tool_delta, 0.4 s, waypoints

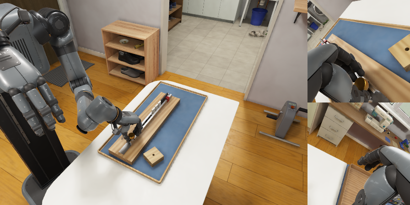R -244 306 337, 0 100 0, 76 0 -65, 96, tips 17 -13 122, 29 106 123, 6 107 125, -18 107 121. L -90 672 575, -2 100 0, -77 -1 -63, 27, tips 17 -24 124, 25 -69 125, 6 -68 125, -13 -40 66. Base. Camera 1541, 0 65 76, 100 0 0

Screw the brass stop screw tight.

R499499499500500500500 L499502501500499488492t501494499i500504499m500503499r500500498 B500500500
